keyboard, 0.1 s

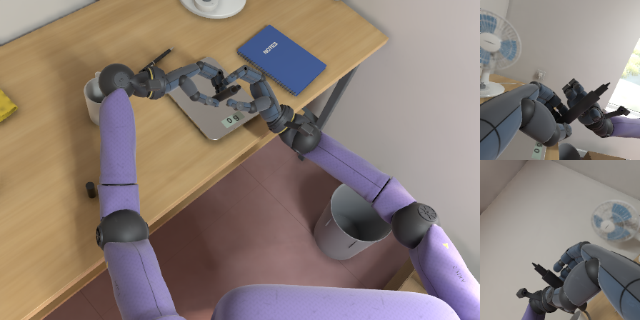R 102 722 580, -94 -22 -27, -16 -41 90, 29, tips 17 17 106, 26 62 107, 7 62 107. L 76 761 595, 85 42 -32, -43 20 -88, 12, tips 17 -24 106, 26 -52 106, 7 -52 106. Camera 948, 14 86 50, 99 -16 0

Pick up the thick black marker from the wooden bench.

R> x9 index 0 -2 0 middle 0 -2 0 L> x12
